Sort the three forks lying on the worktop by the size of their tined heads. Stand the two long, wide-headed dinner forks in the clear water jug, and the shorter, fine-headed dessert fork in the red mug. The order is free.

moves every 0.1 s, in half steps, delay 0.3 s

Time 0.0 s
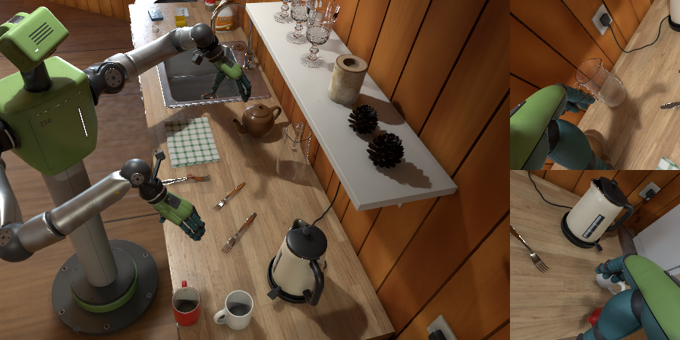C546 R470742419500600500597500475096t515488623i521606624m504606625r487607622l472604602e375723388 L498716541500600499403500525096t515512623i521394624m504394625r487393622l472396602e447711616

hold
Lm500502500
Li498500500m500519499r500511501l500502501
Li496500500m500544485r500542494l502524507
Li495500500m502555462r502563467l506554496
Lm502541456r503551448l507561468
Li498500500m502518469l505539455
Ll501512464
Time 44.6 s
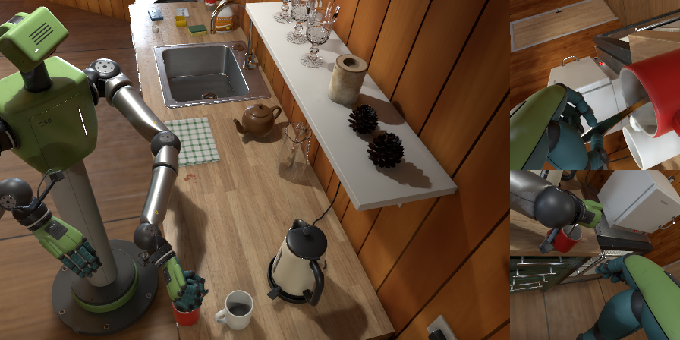C546 R409733386500600500591500458096t515488623i521606624m504606625r487607622l472604602e314722372 L491759375590543494506500600004t518468607i519442608m507456568r490459561l478460555e450730486

Lt500504501i500497500
Lt499504500i499494500m500500503r500500502l500500502
Lt499503499m500500505r500501503
Lt500500499
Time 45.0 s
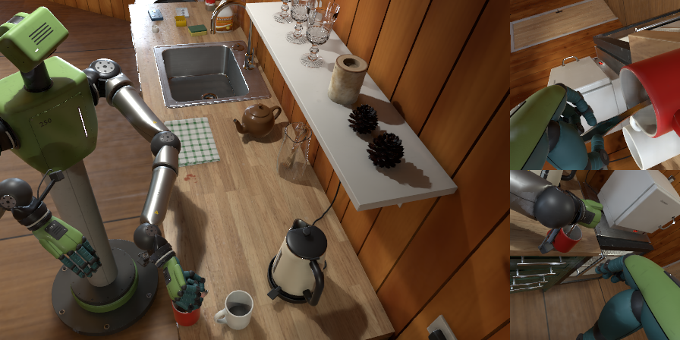C546 R409733386500600500591500458096t515488623i521606624m504606625r487607622l472604602e314722372 L491759375590543494506500600007t518470607i519440608m507456568r490459561l478460555e450730486

Lt500499499m499500503r500500502l500500502
Lm499500502r500500502
Lr500500502
Lm500500501
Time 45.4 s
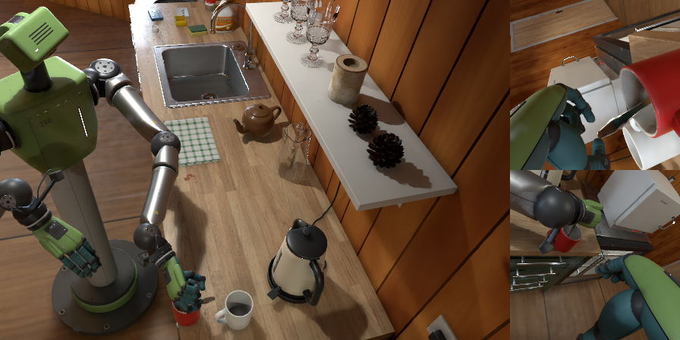C546 R409733386500600500591500458096t515488623i521606624m504606625r487607622l472604602e314722372 L491759375590543494506500600013t517473607i518434608m507457572r490460563l478460557e450730486

Ll501501501
hold
L496498501t499506501i499495500
L490494502t498511502i498489499
L484488504t497513506i497485506
L477482505t498515512i499483514
L466476512t499515515i499483516
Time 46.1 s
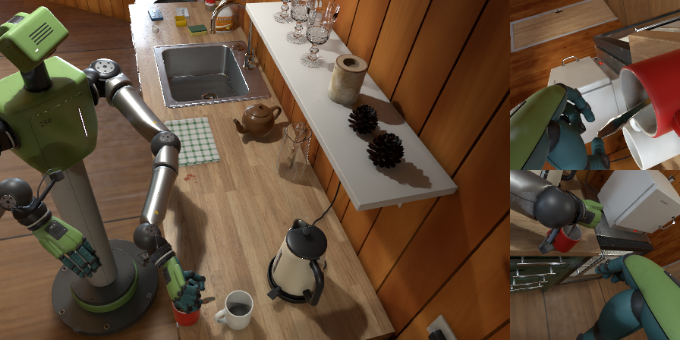C546 R409733386500600500591500458096t515488623i521606624m504606625r487607622l472604602e314722372 L491759375590543494506500600014t517473606i517433608m506457574r490460566l479461559e450730486

L457470520498500500500t501519511i501483510
L452466531496500501500t501518504i500488503e526484523
L451462544496500501500t502514500i501490499e533478529
L448462553t500508499e532482532
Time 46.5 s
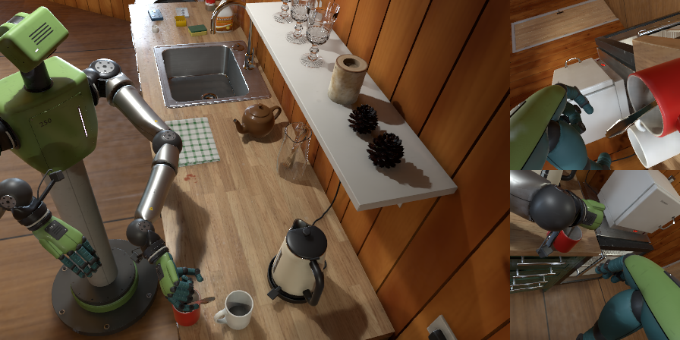C546 R409733386500600500591500458096t515488623i521606624m504606625r487607622l472604602e314722372 L485755377590543494507500600044t514492619i515411622m506457574r490460566l479461559e452729488

L452464558i500496499e527486531
L458468557
L463470552504498501500
L470476542
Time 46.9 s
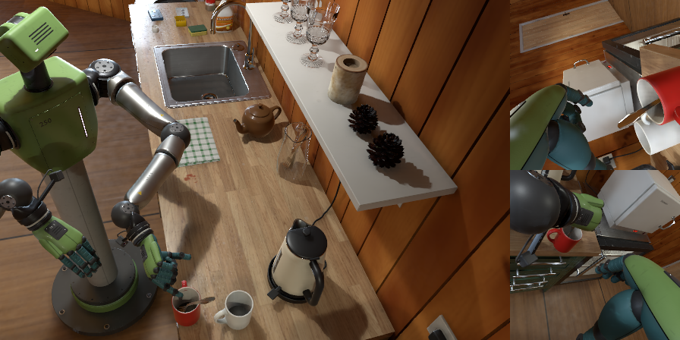C546 R409733386500600500591500458096t515488623i521606624m504606625r487607622l472604602e314722372 L474747386590543492507503600070t516511623i516396624m506457574r490460566l479461559e458726494

L477482532504498499500
L483488522
L489494513
L493498506
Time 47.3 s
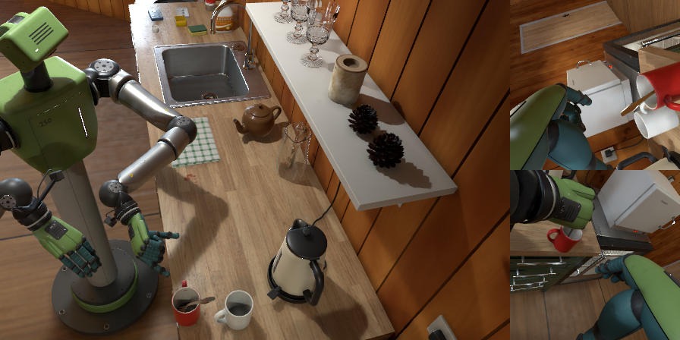C546 R409733386500600500591500458096t515488623i521606624m504606625r487607622l472604602e314722372 L466741396590544493507501600072t515512623i515394624m506457574r490460566l479461559e462724499

hold
L498500500
hold
hold
